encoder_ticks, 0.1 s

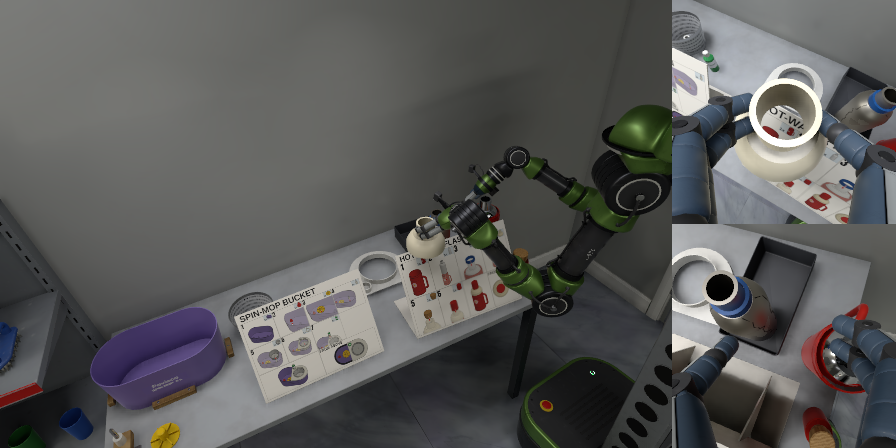R joints -34 27 94 28 -79 100, 615 170 298, 55 15 -82, 27 -96 1, 83, tips 0 -51 146, 12 50 147, -12 50 147. L joints 51 10 135 65 -109 81, 476 463 404, 73 23 -65, 30 -95 -1, 49, tips 0 35 145, 12 -32 146, -12 -32 146. Torso joints 633. Base. Camera -336 1094 1205, 74 -31 -60, -47 -87 -14
1661,2354,3122,2372,1153,3191,83,0,-51,146,12,50,147,-12,50,147,2625,2162,3582,2787,806,2971,49,0,35,145,12,-32,146,-12,-32,146,633,0,0,2048

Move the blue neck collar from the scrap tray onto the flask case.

1634,2500,2884,2382,1170,3241,84,0,-50,146,12,50,147,-12,50,147,2625,2162,3583,2788,806,2971,35,0,-1,132,12,-5,138,-12,-6,138,633,0,0,2048
